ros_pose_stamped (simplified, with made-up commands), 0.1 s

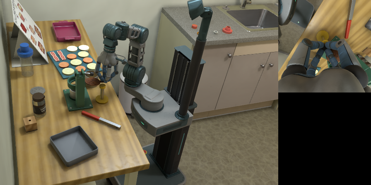R 394 -1 1210, 13 9 -99, 96 -25 11, 11, tips 0 -17 156, 16 0 157, 0 13 156, -15 0 157. Base. Camera 1007 1230 2173, -45 -66 -60, -86 49 11
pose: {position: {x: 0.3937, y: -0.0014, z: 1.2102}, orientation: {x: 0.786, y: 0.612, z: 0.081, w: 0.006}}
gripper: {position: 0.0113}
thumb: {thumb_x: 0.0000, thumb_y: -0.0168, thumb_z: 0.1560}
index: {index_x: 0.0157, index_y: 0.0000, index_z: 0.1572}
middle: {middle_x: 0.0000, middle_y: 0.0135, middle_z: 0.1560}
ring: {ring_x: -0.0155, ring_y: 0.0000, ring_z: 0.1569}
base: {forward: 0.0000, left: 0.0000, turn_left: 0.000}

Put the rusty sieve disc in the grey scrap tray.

pose: {position: {x: 0.3978, y: 0.0525, z: 1.2044}, orientation: {x: 0.797, y: 0.591, z: 0.127, w: -0.006}}
gripper: {position: 0.0001}
thumb: {thumb_x: 0.0000, thumb_y: 0.0049, thumb_z: 0.1428}
index: {index_x: -0.0195, index_y: 0.0000, index_z: 0.1322}
middle: {middle_x: 0.0000, middle_y: -0.0178, middle_z: 0.1335}
ring: {ring_x: 0.0197, ring_y: 0.0000, ring_z: 0.1321}
